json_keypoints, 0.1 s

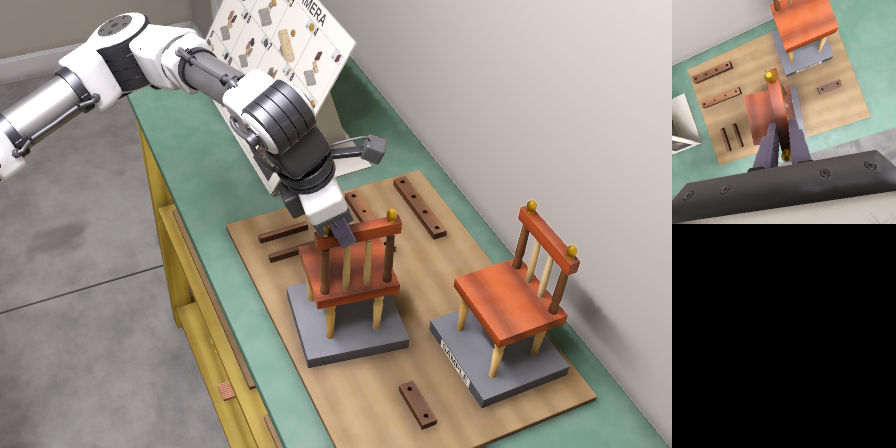R 746 -221 253, 37 -2 -93, -15 -99 -4, 15. Base. Camera 397 -911 1020, 32 64 -70, 91 -42 2
{"arm": {"points": [701.4, -218.5, 364.9, 748.1, -204.0, 254.0, 742.9, -238.3, 252.7]}, "base": [0.0, 0.0, 0.000]}

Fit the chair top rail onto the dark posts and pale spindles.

{"arm": {"points": [703.9, -219.2, 371.9, 747.3, -211.3, 259.8, 744.3, -231.1, 259.0]}}
